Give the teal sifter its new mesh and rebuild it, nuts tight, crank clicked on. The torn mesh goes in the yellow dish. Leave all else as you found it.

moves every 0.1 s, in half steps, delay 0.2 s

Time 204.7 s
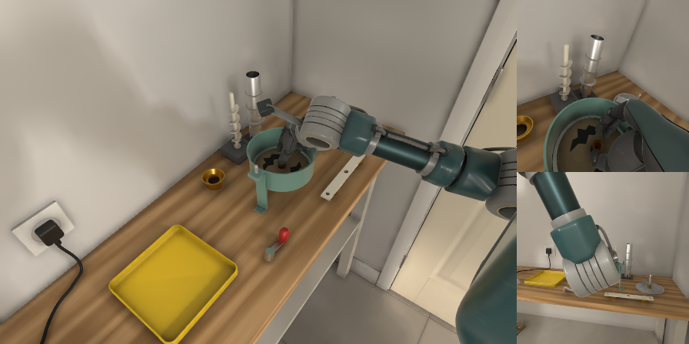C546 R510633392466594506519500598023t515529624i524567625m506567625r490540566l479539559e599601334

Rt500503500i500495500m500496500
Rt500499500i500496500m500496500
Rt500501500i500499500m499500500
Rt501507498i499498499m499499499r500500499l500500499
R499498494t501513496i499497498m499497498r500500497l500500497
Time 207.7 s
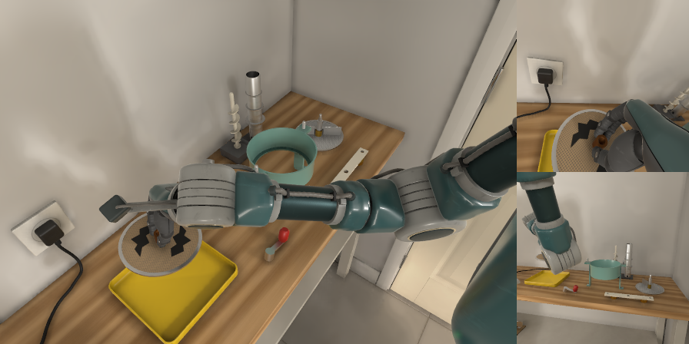C546 R452624332468594487462499592012t515534624i523559625m507561625r489543556l478542551e558601328

R501576497500488500500e513502504
R502544499500494500500
hold
hold
Rt501507498i500497499m499495498
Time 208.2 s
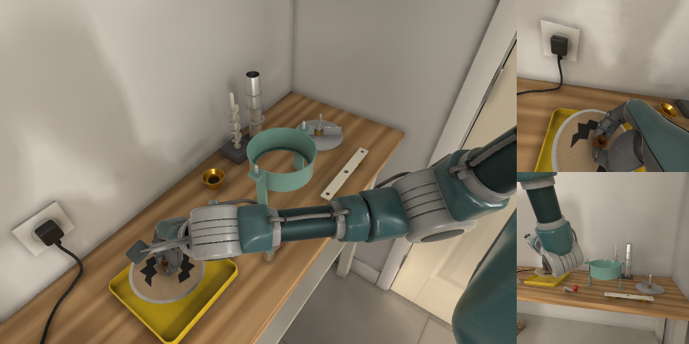C546 R451643331469594484453500588012t515534624i523559625m507561625r489543556l478542551e561602328

hold
hold
Rt501508498i499497499
R499500498
hold
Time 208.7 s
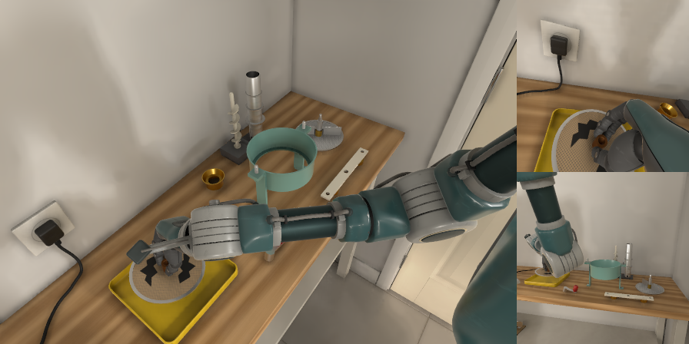C546 R451643331469594484453500588012t515533624i524559625m506561625r489543556l478542551e561602328

hold
R501500497
hold
R503508496505500497500
R505524493512500489500
R504534491511500487500
R501532493
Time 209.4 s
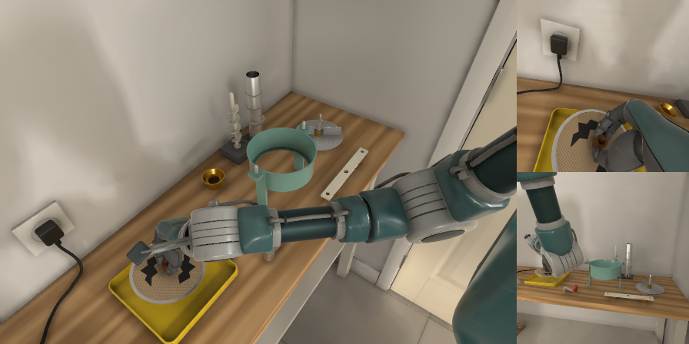C546 R451644331470594485453499588012t515533624i524559625m506561625r489543556l478542551e561602327

R501530497
R501526497
R501518497t500504499i500498500m500498499
R499510498t499500500i500499500m500499500
Rt500499500i500501500m500501500
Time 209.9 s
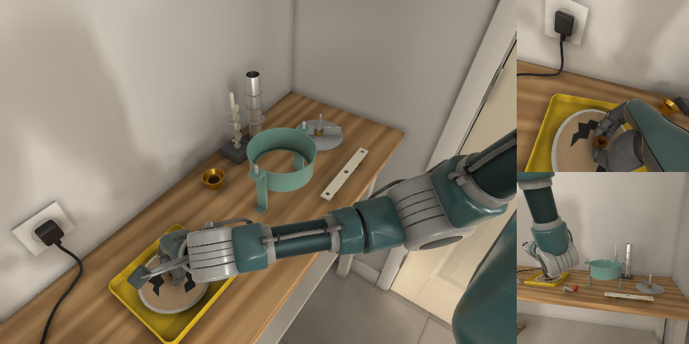C546 R452653331476596490453497588012t515533624i524559625m506561625r489543556l478542551e559603325

R501502497502500499500t500498500i500502500m500502500
Rt500498500i500503500m500503500
Rt500498500i500503500m500503500
Rt500495500i500506500m500507501r500500503l500499503
Rt500494500i500506500m500508501r500499504
